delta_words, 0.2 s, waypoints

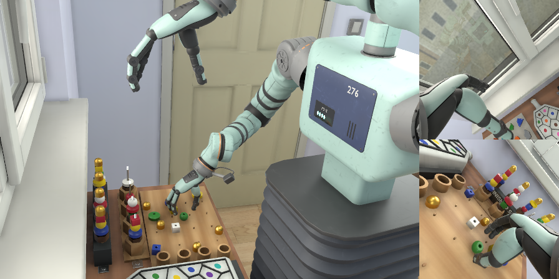R -21 658 871, 0 100 0, -94 0 -35, 42, tips 13 12 105, 20 67 106, 5 67 105. L -45 175 528, 0 100 0, 93 0 37, 81, tips 13 10 103, 18 -89 104, 3 -90 105. Base. Camera 705, 3 45 89, 100 -8 0

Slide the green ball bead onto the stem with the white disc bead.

R left 1 down 14 close 5t500503500i500498500m500499500 L right 0 B500500500
